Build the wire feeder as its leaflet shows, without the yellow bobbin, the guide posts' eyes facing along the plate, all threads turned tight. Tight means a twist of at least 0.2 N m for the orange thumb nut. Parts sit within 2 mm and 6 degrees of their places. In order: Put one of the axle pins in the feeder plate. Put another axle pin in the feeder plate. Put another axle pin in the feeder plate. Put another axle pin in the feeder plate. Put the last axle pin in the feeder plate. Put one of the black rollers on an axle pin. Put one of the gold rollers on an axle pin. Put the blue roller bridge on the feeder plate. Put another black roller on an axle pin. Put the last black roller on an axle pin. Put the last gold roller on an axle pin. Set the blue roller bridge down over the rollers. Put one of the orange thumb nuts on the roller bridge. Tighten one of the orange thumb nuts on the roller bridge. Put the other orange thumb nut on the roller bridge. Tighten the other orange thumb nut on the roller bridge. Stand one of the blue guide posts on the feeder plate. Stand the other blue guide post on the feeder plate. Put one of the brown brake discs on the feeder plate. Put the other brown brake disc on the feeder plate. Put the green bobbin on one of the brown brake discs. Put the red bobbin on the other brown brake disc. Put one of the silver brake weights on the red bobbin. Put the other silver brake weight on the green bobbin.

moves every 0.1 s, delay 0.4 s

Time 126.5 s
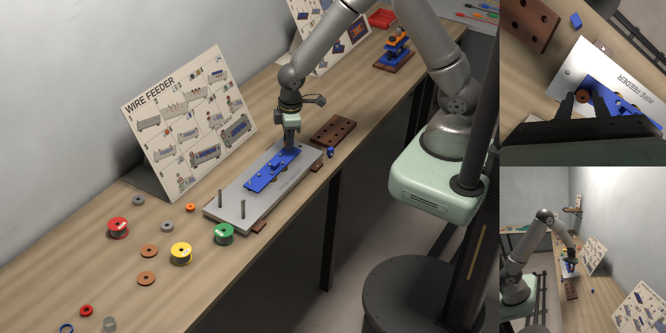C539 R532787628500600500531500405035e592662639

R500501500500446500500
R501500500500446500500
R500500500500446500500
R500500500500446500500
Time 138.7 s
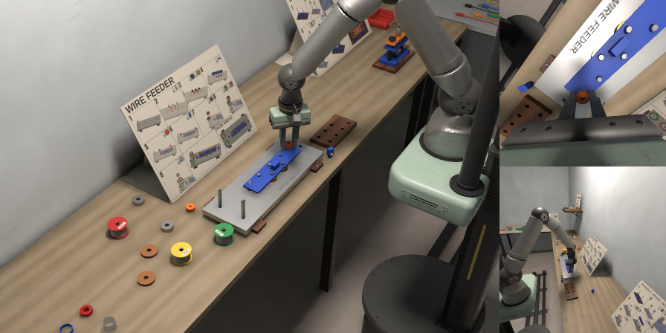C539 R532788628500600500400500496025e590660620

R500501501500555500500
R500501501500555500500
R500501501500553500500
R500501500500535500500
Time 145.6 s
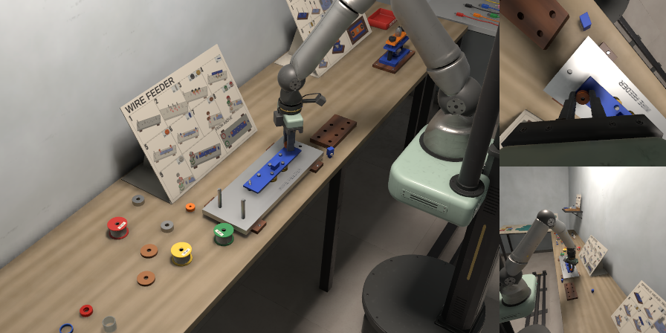C539 R532788628500600500502500400024e592662636

R499500501500555500500
R499500501501554500500
R499500501501554500500
R499500501500555500500
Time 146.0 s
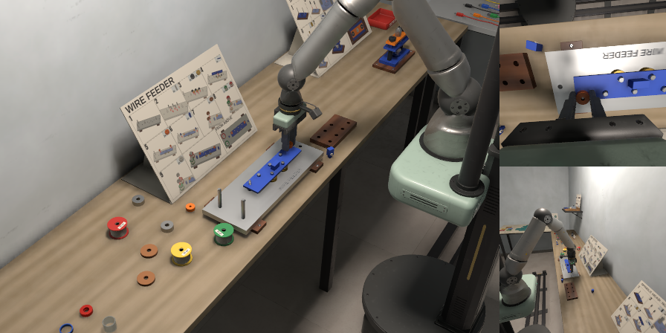C539 R532788628500600500428500431024e591661628

R499500501500555500500
R500500501501554500500
R500500501501554500500
R500500501500555500500
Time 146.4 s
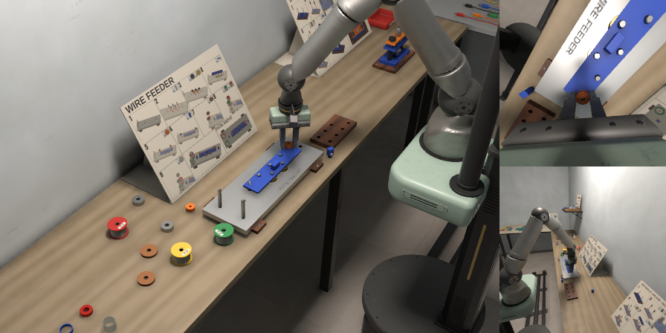C539 R532788628500600500400500507024e590660620

R500500501500555500500e498502485
R500500501500554500500
R500500501500553500500
R500500501500536500500
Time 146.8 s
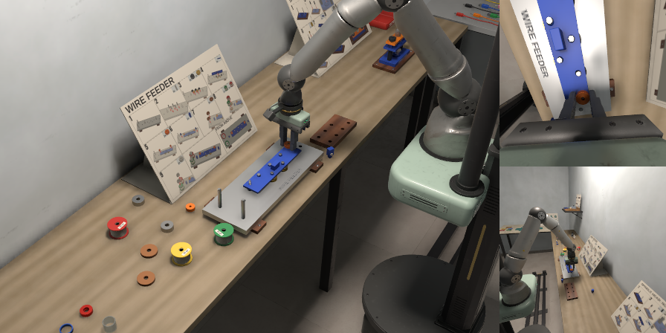C539 R532788628500600500438500579024e589661612

R500500500500514500500
hold
hold
R500500500500499499511
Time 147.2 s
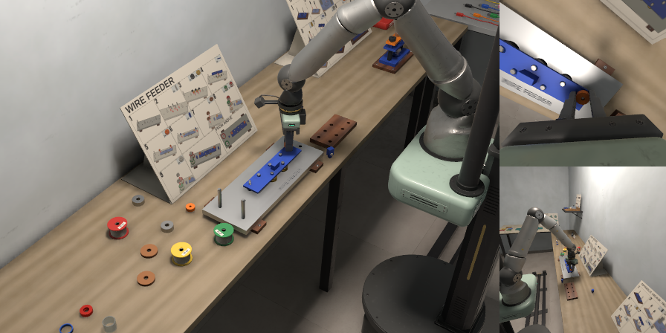C539 R532788628500600500505500600024e589662606

hold
hold
hold
R500500500500491500500
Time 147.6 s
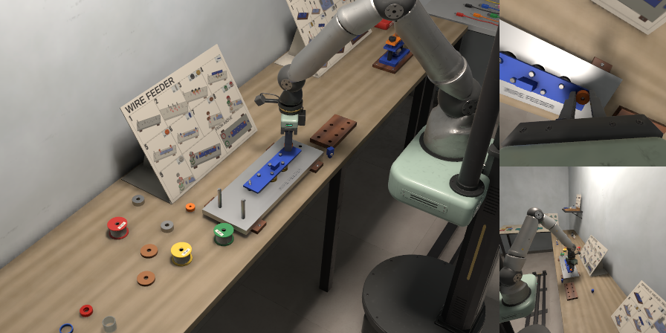C539 R532788628500600500507500600029e588662605

R500500500500470500500
R500500500500453500500
R500500501500447500500
R500500500500446500500
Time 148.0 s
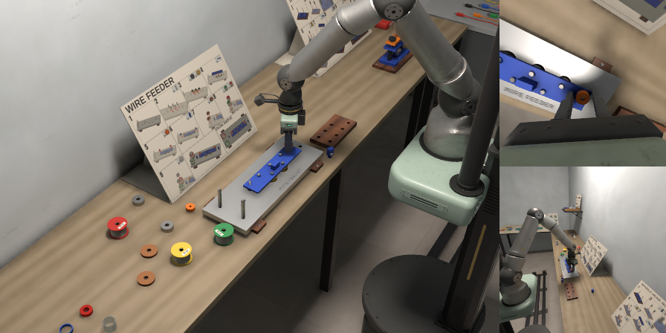C539 R532788628500600500502500600035e588662606

R501500500500445500500
R500500500499445500500
R500500500499446500500
R500500500500446500500
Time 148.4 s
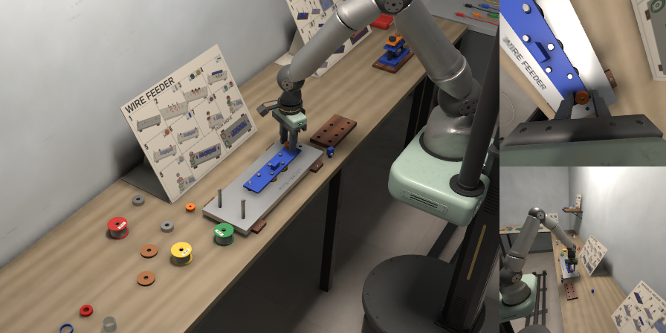C539 R532788628500600500432500573035e589661613

R500500500500445500500
R500500500500445500500
R500500500500446500500e502501521
R500500500500446500500
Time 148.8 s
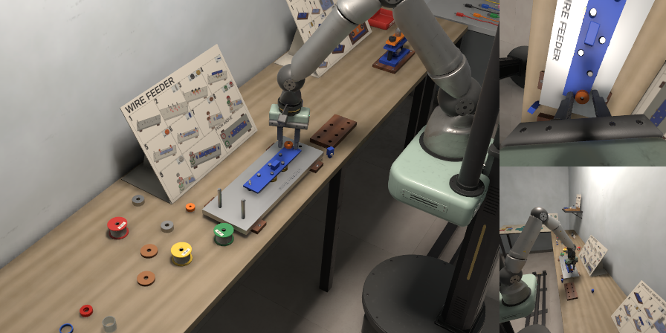C539 R532788628500600500400500499035e590660621

R500500501500446499500
R500500500500446499500
R500500500500446500500
R500500500500446500500
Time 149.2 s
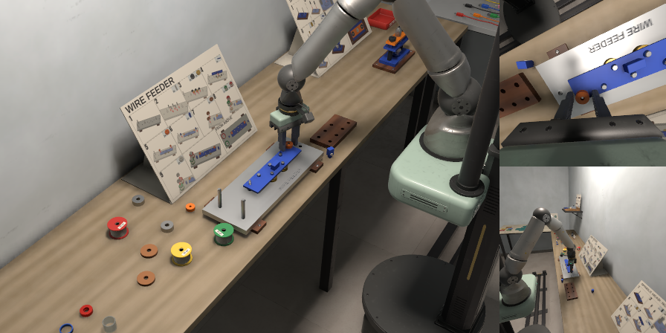C539 R532788628500600500434500425035e591661629

R501501499500445500500
R500501500500446500500
R500500500500446500500
R500500500500445499500
